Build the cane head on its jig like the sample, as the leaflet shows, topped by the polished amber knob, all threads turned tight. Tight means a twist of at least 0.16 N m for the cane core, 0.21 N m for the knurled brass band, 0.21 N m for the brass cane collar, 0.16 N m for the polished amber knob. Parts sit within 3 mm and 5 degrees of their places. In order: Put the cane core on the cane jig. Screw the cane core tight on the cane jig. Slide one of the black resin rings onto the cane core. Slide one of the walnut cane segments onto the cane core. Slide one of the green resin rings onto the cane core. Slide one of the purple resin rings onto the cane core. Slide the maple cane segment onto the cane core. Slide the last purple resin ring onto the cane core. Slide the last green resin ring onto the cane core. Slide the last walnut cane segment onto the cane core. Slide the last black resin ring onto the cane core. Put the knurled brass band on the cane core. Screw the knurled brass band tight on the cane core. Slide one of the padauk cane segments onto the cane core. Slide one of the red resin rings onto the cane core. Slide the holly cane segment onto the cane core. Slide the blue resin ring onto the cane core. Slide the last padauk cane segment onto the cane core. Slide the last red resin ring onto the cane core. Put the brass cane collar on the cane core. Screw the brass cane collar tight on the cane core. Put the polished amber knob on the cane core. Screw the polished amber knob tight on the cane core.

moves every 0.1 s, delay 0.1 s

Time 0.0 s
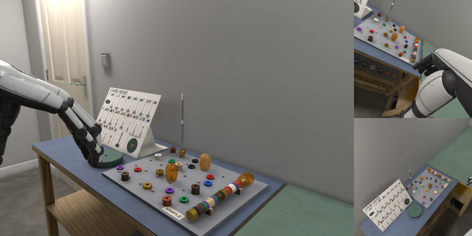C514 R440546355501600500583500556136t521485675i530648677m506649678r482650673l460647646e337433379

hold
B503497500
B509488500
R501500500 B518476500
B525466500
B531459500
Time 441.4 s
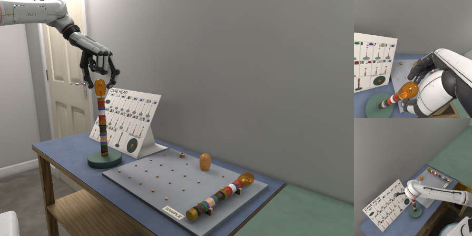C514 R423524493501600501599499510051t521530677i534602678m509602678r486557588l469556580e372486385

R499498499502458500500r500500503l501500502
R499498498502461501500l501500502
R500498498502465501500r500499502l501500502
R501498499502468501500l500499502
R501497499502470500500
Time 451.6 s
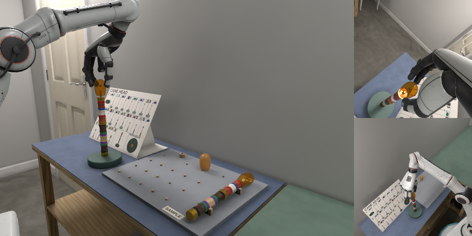C514 R423523493500600500414500551050t522531676i533602678m509602678r486557594l470555585e396496405

hold
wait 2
R500499499t500504500i500494500m500495500
R501499500500501500500
Ri500494500m500495500
R500499499500501500500t500503500i500494500m500495500
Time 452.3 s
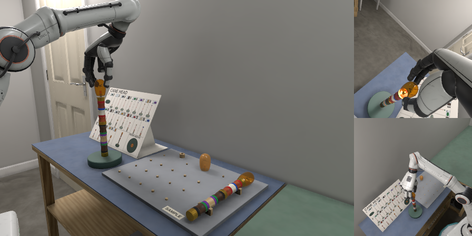C514 R424523493500600499414500551043t522534676i533598678m509598678r486557594l470555585e396496404

R500499498501502500500t499503500i500499500m500495500
R500499498501504500500m500499500
R500499498500509500500t500503500
R500499499500515499500t500504500
R500499498500524499500
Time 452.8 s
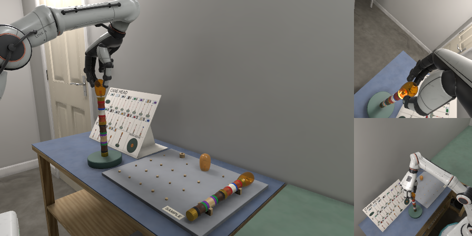C514 R423523493499600499418500558037t521537676i534596678m509596678r486557594l470555585e394494402

R499499498501531499500t500501500i500497499m499497499
R499499498502534499500t501505499i500494499m499495499r500500497l500501497
R499498498502536499500t502509498i499493498m499494498r500500496l501501496
R498498498501535499500t502510498r500500496
R498498498501534498500t503511498i499494499m500495499r500500496l501501496
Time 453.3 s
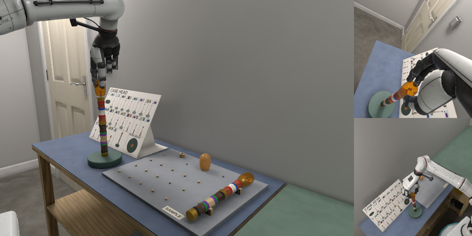C514 R424523494499600498462501593033t520539676i534594678m509593678r486557591l470556582e382487386

R499498498502532498500r500500496
R499498498502531498500r500501496l501501497
R498499498501530498500r500501496l500501497
R498499499500529498500
R498499499500530499500m500496498r500501496l500501497
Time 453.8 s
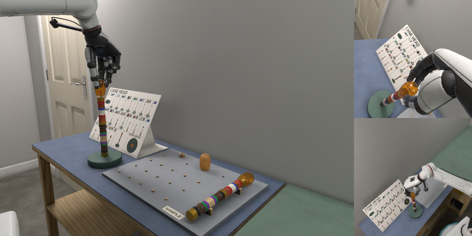C514 R423523493499600499523501597033t520539677i534594678m509592678r486558586l470557577e371485373

R498499499500530499500
R498499499500532498500r500501497l500501497
R498499500500535498500r499501497
R498499500500539499500
R499498500499542499500r499502499
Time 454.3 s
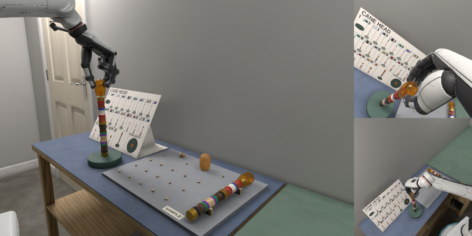C514 R423523493499600500575500567033t520540677i534594678m509593678r486559581l469559573e370485372

R499498501498543499500
R499498501498541499500
R499498501499539499500
R499498501499535500500
R500498501498528500500
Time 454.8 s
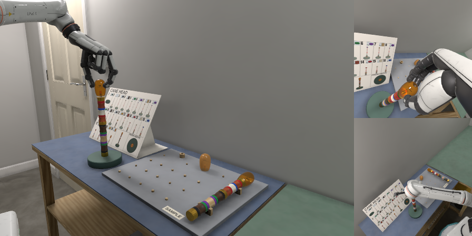C514 R423524493500600501600500495033t520540677i534594678m509593678r485560580l469559573e373487390

R500498501498519500500
R500498500499509500500
hold
Rt505510497i499493498m500494498r500501499
R500498500
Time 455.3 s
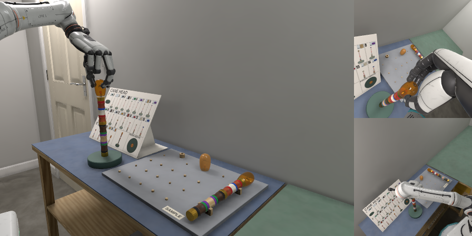C514 R422524493500600500594500465033t519540676i534594678m509593678r485560580l469559573e374491402

Rt504507499i499495499m500496499
Rt501503500i500498500m500499500
Rt500499500i500501500m500501500r500499500
Rt500499500i500501500m500501500
R500498500500499500500t500498500i500502500m500502500
R500499499500496501500t500498500i500502500m500502500
R500499499500493501500t500494500i500505500m500505499r500500502l500499502
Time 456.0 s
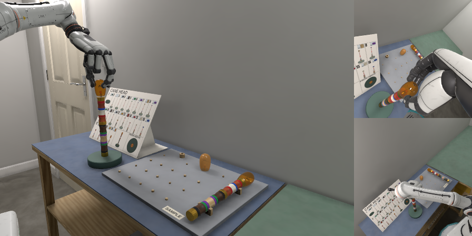C514 R422523494500600500594500466036t519538676i534596679m509596679r486560580l469559573e374491403

R500499498500488500500t501493500i500505499m500507499r500499502
R500499498501481500500r500498508l501497507
R500498497501473500500t502498500m500502500r500498506l501499505
R500498497501467500500l501499503
R499499498501462500500r500500503l501498504
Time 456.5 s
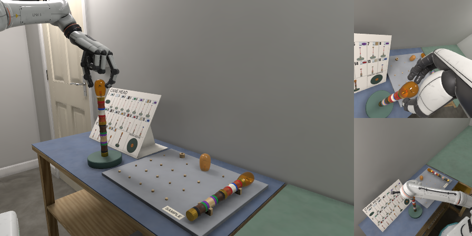C514 R423524494499600498600501496050t520531676i534602678m508603678r486558587l469556578e373488392

R500499498502459500500r500500503l501498504
R500498497503458501500r500500503
R500498497503459501500r500500503l501500502
R501498498503463500500r500500503l500501502
R501499498503467500500r500500503
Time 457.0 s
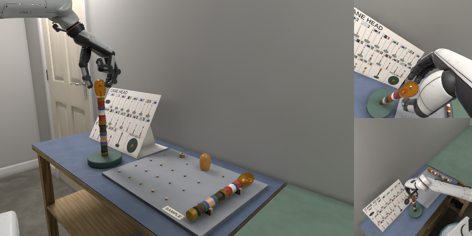C514 R422524493499600498574502567050t521531676i534602678m509602678r486557591l470555583e371485373

R501499498502470500500
R501498498502471501500
R501498498501471501500
R502499498501472501500
R501500499501472501500
